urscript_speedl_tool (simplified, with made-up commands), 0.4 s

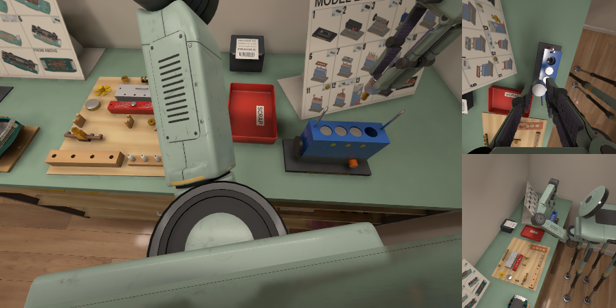R 258 197 264, 0 100 0, 12 0 -99, 24. Base. Head -8 61. Camera 449, 0 88 48, 100 0 0

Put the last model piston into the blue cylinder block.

speedl(in_tool([0.098, 0.079, 0.019, 0.00, -0.01, 0.38]), a=5)
rq_move(255)
set_base([0.000, 0.000, 0.000])
set_head([0.00, 0.00])
